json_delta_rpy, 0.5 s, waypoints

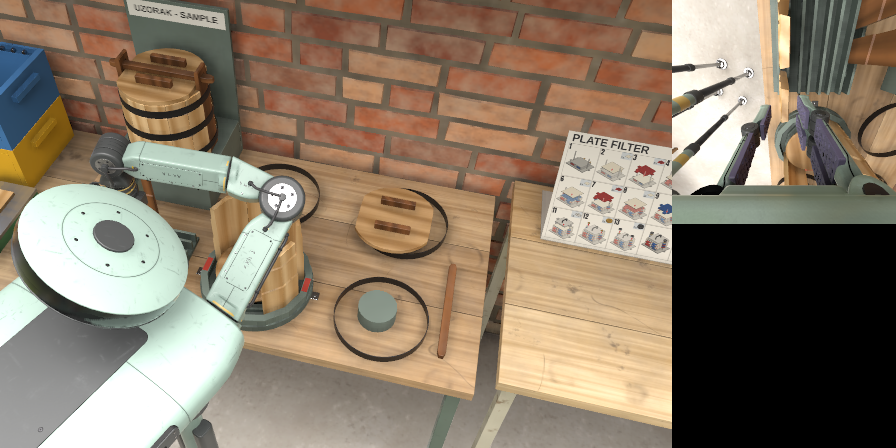R 398 332 251, 0 0 -100, 94 35 0, 33. Base. Camera -174 -586 1423, 56 36 -75, 57 -82 3

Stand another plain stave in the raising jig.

{"arm": {"position": {"x": -2.6, "y": 7.2, "z": -75.9}, "rotation": {"roll": 0.1, "pitch": 0.5, "yaw": -1.0}}, "base": {"forward": 0.0, "left": 0.1, "turn_left": 0.0}}
